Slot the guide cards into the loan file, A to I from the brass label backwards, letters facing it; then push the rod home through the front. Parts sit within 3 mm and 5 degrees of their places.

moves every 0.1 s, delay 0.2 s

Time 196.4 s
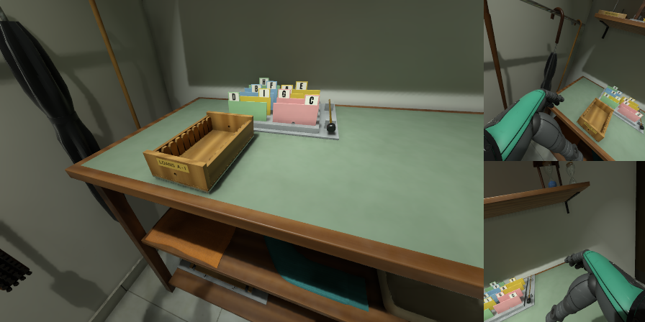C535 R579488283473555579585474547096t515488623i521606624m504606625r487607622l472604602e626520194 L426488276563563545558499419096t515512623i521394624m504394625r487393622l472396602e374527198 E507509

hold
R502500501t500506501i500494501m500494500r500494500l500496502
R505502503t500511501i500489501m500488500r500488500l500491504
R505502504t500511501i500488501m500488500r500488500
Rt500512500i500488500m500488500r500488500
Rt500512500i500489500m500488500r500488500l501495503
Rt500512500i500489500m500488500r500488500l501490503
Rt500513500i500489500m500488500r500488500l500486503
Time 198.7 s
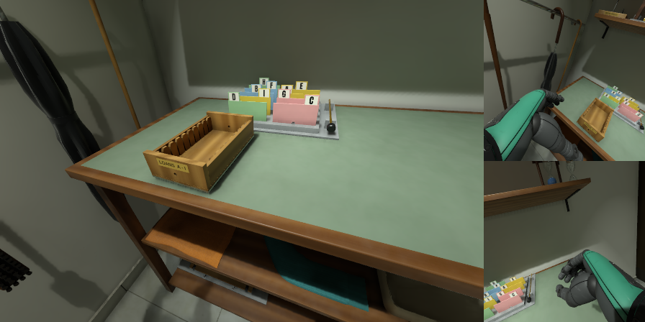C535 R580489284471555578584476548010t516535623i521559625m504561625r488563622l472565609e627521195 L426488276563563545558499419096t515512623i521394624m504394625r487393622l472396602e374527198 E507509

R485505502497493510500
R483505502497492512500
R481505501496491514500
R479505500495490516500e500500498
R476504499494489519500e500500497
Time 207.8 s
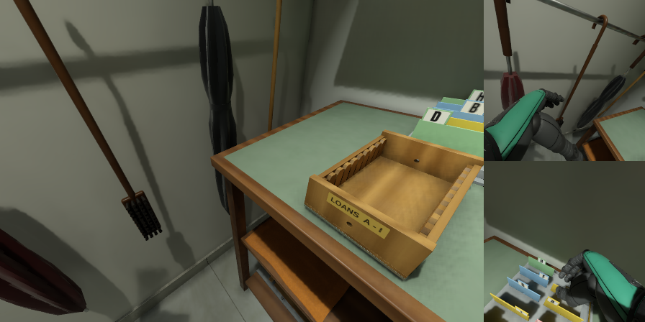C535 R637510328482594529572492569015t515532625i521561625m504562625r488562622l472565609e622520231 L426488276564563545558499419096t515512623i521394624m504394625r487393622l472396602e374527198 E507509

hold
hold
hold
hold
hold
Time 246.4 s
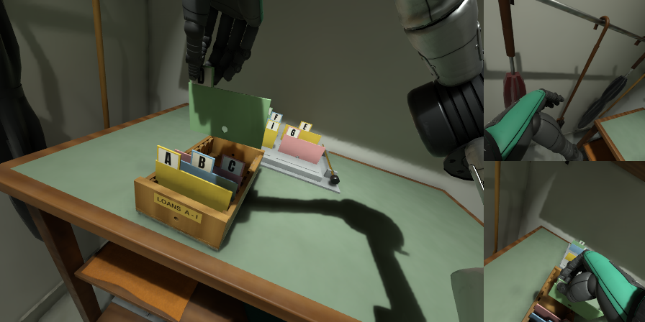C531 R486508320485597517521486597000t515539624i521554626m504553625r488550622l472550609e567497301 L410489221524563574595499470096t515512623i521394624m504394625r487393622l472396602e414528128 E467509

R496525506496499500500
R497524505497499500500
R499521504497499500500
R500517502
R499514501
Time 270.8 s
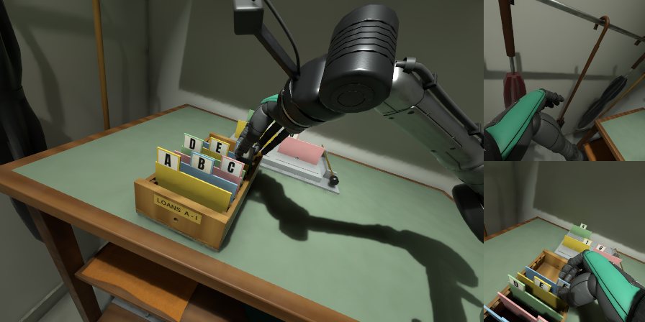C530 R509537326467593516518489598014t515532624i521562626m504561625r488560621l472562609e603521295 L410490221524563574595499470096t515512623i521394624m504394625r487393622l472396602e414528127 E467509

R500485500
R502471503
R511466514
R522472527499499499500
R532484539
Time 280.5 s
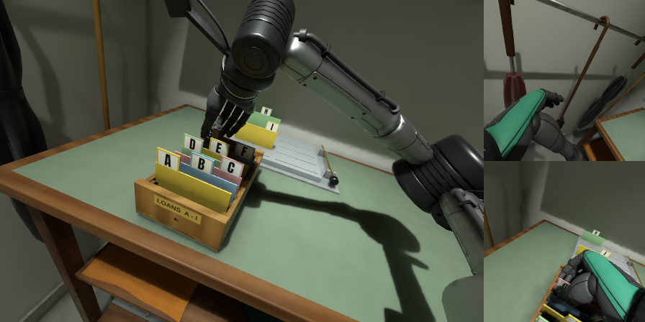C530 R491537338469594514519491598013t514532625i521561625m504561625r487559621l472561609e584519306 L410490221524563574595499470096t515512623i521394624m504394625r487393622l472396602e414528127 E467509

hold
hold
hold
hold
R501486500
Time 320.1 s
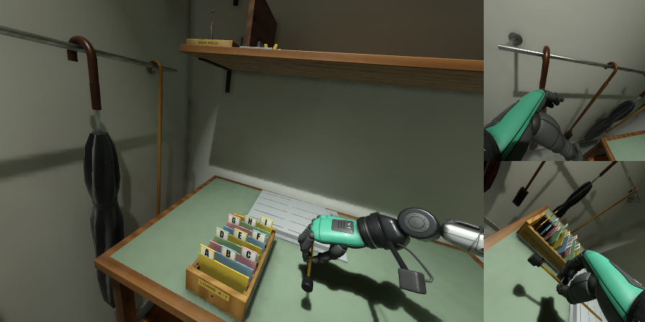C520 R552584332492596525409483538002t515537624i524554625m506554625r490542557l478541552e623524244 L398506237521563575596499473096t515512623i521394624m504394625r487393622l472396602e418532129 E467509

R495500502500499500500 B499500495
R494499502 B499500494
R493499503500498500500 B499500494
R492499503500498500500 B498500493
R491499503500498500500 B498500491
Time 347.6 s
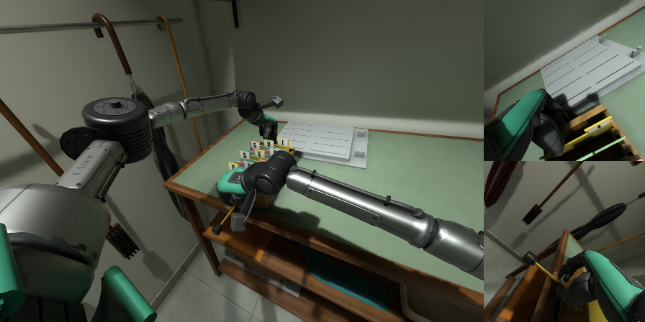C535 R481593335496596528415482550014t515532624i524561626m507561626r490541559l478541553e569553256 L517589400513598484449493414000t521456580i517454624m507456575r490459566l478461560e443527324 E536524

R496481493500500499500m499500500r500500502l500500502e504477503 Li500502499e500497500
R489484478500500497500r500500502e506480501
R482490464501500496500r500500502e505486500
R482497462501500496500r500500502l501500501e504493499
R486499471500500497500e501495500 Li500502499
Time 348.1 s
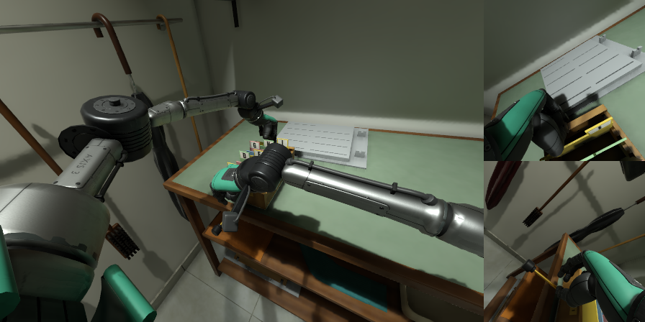C535 R478587330498596528415484550014t515532624i524562626m506561626r490541565l478540558e570546257 L516589400513598484449493414000t521457580i518455623m507456575r490459566l478461560e443526324 E536524

R493500485500500498500
Rl500499501 Li500501499
hold
hold
R498500498i500498500m500499500
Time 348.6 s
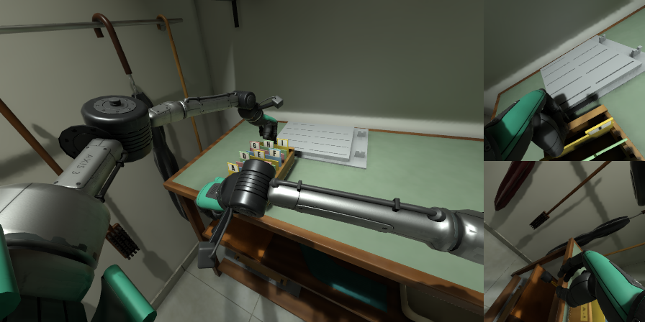C535 R474587320502596529414486550014t515532624i524562626m506561626r490540566l479539559e571544257 L516590400513598484449493414000t521457581i518456623m507456575r490459566l478461560e443526324 E536524

R493501489t500504500i500494500m500494500 Li499499500
R487502480i500494500
R483503473t500504500i500493499m500494499 Li499498501
R482505472t500504500i500493499m500494499
R485511477t500504500 Li499496501
R490517485t500504500e495515499
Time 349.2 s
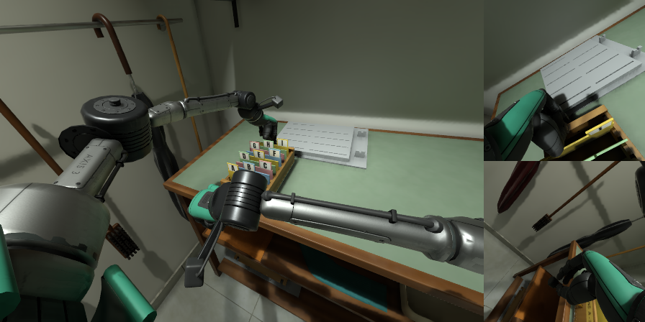C535 R471588315502596529414486550005t515536624i524556626m506556626r490540566l478539560e570545257 L516590400513598484449493414000t521457581i518456623m507456575r490459566l478461560e443526324 E536524

R497517496t500504500e498519497
R503512505t500502499i499499500e500516497 Li500498501
R507504510t501514495i498493498m500493497r500500498l501501498e502508498 Li500498501
R508498511t503526487i496487494m499487493r500500497l501500497
R507494510t504529485i495485493m499486492l501501497
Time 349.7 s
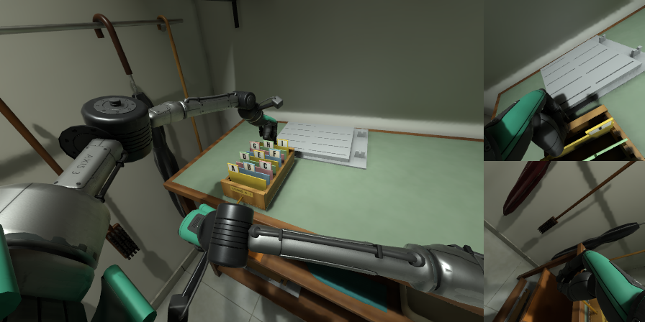C535 R467594308502596529414486550000t515541624i524551625m506551625r490540566l478539560e568552256 L516590400513598484449493414000t521457580i518454624m507456575r490459566l478461560e443526325 E536524

R507493511t502520491i496490495m499491495r500500497l501500497
R509495515t501509496i497496498m500496498r500500497
R511497518t500497501i498501501m500503502r500500497l500500498
R512498520t499495501i500499500m499504502r500500497l500500498
R513499520t499495501i500499500r500500497l500501498
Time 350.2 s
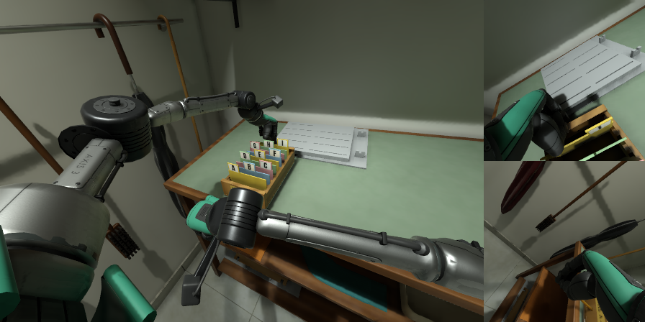C535 R470593313502596529414486550000t516548621i524550625m506546623r490540562l479539556e570551256 L516589400513598484449493414000t521456580i518453624m507456575r490459566l478461560e443526325 E536524

R513499520r500501498l500501499
R513499520r500502500l500501500
R513499521t500497500r500501501l500500501
R514499520i500501500m499504502e501495500
R513499520e501490501
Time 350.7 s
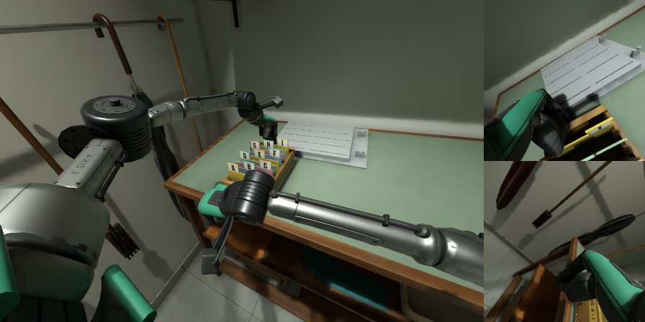C535 R474592321501596529414486550000t515545622i525550626m505547623r490541559l479540553e570551256 L516589400513598484449493414000t521456580i518453624m507456575r490459566l478461560e443526325 E536524

R512499518t500497500e501490502
R509499513l500500501e500495501
Rt500497501i501503501e501498500
Rt500497501
hold
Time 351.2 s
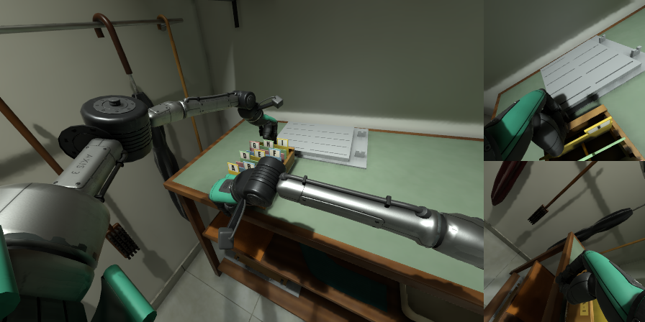C535 R479592329501596529414486550000t515543621i524548625m504548623r490541560l479540554e570548257 L516589400513598484449493414000t521456580i518453624m507456575r490459566l478461560e443526325 E536524

hold
R502500503t500499500
R503500505i500501500
R504500506
R504500507i500501500
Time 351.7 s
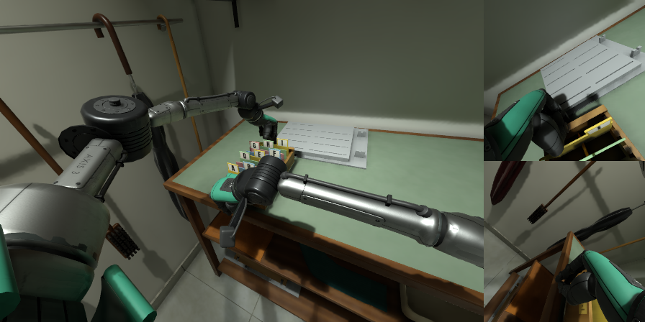C535 R479592329502596529414486550000t515542621i525550626m504549624r490541560l478540555e570548257 L516589400513598484449493414000t521456580i518453624m507456575r490459566l478461560e443526325 E536524

R504500507i501501500
R504500507t500501500m500502501
R505499507
R505499507
R505500507t500501500m500501501
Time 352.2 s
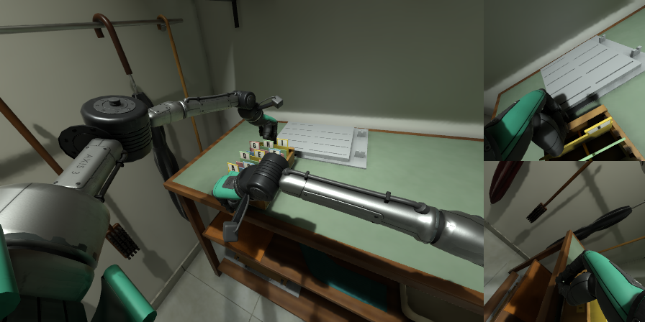C535 R480593331502596529414486550000t515541622i524548625m504549624r490541560l478540555e570548257 L516589400513598484449493414000t521456580i518453624m507456575r490459566l478461560e443526325 E536524

R504500507
R504500507
R505500508
R506500509m500502501
R507500509t500502500i500502501
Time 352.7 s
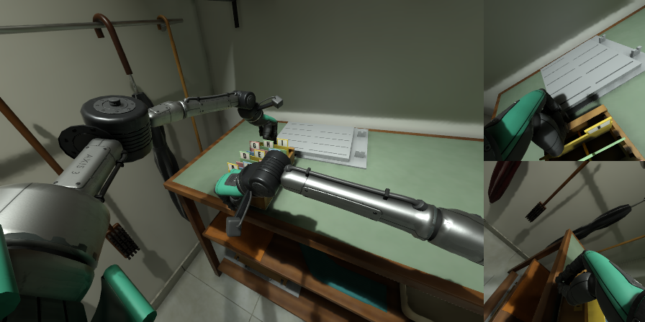C535 R481593333501596529414486550000t515540622i524548625m505548624r490541560l478540555e569548257 L516589400513598484449493414000t521456580i518453624m507456575r490459566l478461560e443526325 E536524

R500500499
hold
R499500497500500500500 Li500502499
Rm501499500 Li500502499
Ri500499500
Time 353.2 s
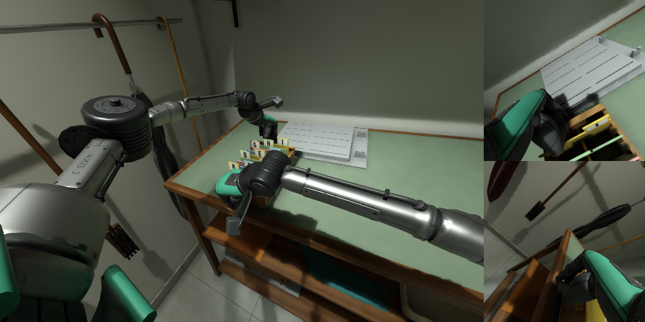C535 R481593333502596529414486550000t515542622i524550626m505550625r490541560l478540555e569548257 L516589400513598484449493414000t521456580i517451625m507456575r490459566l478461560e443526324 E536524

Rt500501500 Li499500500
Li499499500
R499498498 Li499500500
R496495491t499488503i502511502m501513503r500500502l501500501 Li500504499
R493489483t499466504i503535503m501534505r499500503l501499503
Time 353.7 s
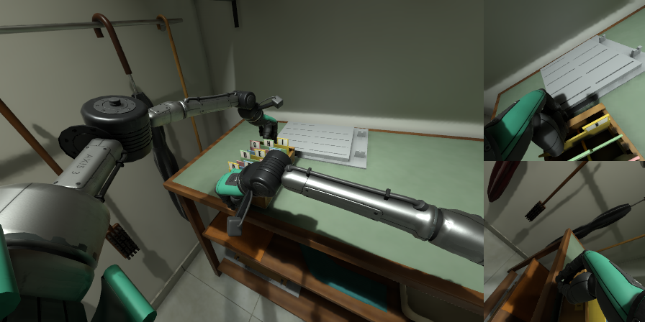C535 R481593333502596529414486550000t515542622i525550626m506550625r490541560l478540555e569548257 L516590400513598484449493414000t521456580i517450625m507456575r490459566l478461560e443526324 E536524

R494475479t500449500i501547500m500552500r500500504 Li500501500
R499463480t500457497i498543497l500499503e512481497 Li500502499
R502462484t501475496i497526495m500526495r500500502e512474497
R502471488500500501500i497511497m500510498r500500502l500500502e509472498
R501484493i498503499r500499501l500500501e506481498
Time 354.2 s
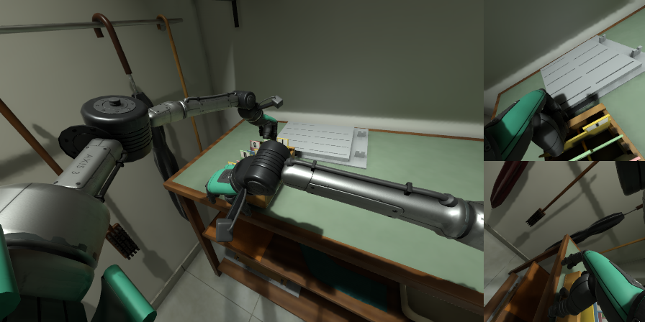C535 R480582325502596529414486550092t515493624i526599626m506600627r490541564l479539558e572544256 L516589400513598484449493414000t521456580i517452625m507456575r490459566l478461560e443526324 E536524

Rt500499500r500499501 Li500501500
R500499499
R500500500 Li500499500
hold
R504497498 L501495501
R512493494 L502488504
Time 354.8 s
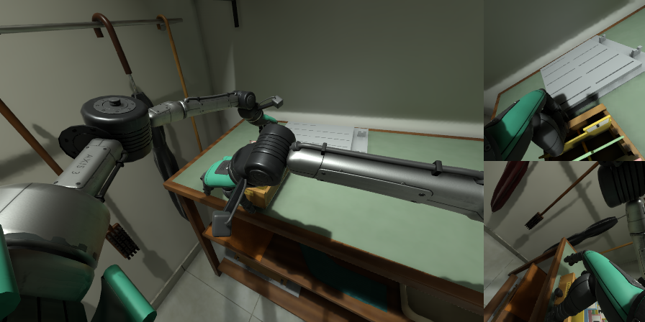C535 R481576323501596529414486550096t515488623i524605624m506607625r490540566l478539560e575536255 L516590400513598484449493414000t521456580i517453624m507456575r490459566l478461560e443526324 E536524

R520488490 L501479506i500499500
R524486488 L498471506i500499500
R525486488 L492466503
R524486488 L484463498i500499500
R524486488 L473465491i499497501e471484492
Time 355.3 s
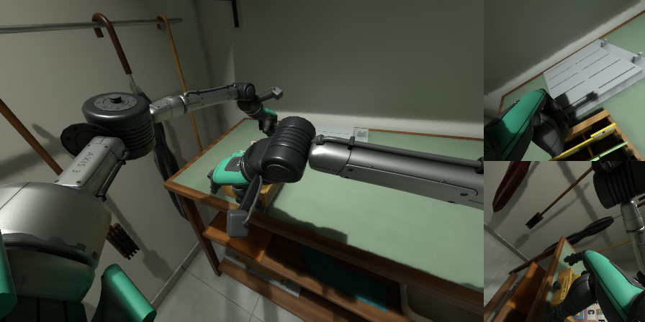C535 R486573321501596529414485550096t515488623i523606624m506607625r490540566l478539560e581535252 L517584402512598484449493414000t521457580i518455624m507456575r490459566l478461560e445525324 E536524

R524485488 L464469484e459487487
R523487489 L458473478i499496501e453492485
R521488490 L456476476i500498501e452496482
R515492492 L460480478e459501483
L469482483
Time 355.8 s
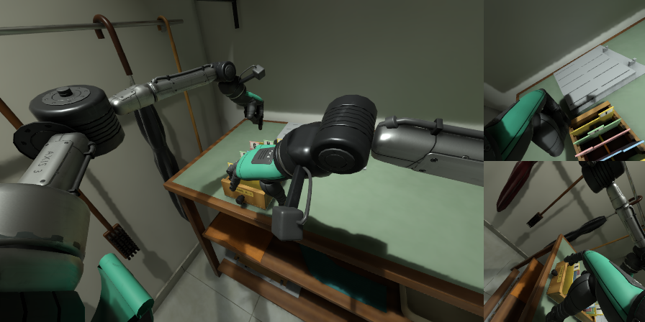C535 R500566315501595530414485550096t515488623i523606624m506607625r490540566l478539560e592534244 L503567397513598485449493414000t521457580i518454624m507456575r490459566l478461560e430519320 E536524

L480490488
L491495494
hold
R501500500 L500499500500500501500
hold
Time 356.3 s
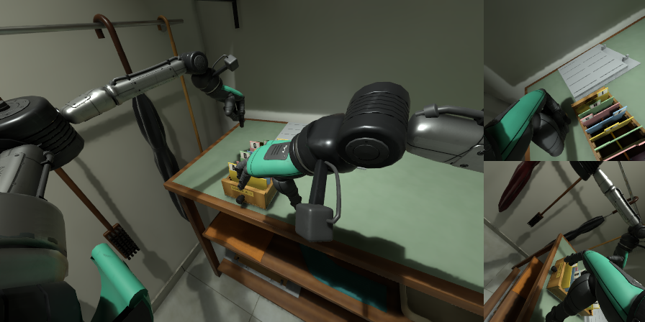C535 R504564313501596529414486550096t515488623i523606624m506607625r490540566l478539560e595533242 L490560390513598484449493414000t521456580i518453624m507456575r490459566l478461560e416520314 E536524

hold
hold
hold
hold
hold
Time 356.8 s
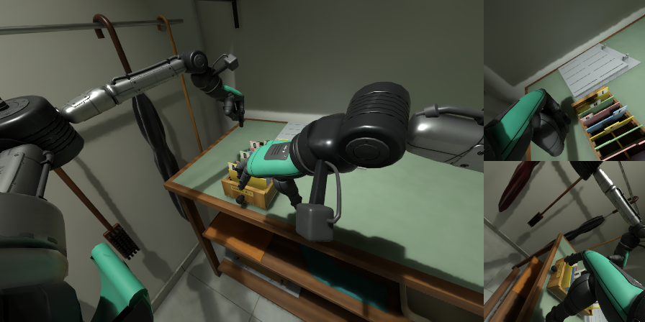C535 R504564313501596529414486550096t515488623i523606624m506607625r490540566l478539560e595533242 L490560390512598484449493414000t521456580i518452624m507456575r490459566l478461560e416520314 E536524

hold
hold
hold
hold
hold
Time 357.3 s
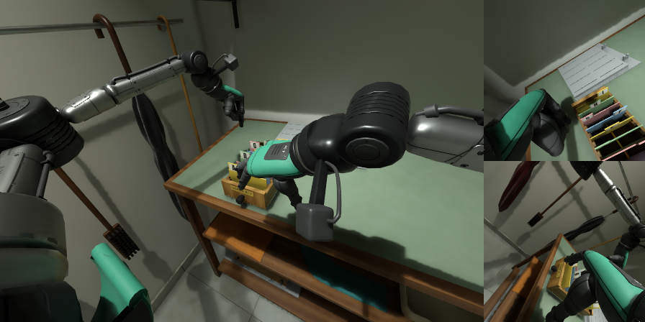C535 R504564313501596529414486550096t515488623i523606624m506607625r490540566l478539560e595533242 L490560390512598484449493414000t521456580i518452624m507456575r490459566l478461560e416520314 E536524

done
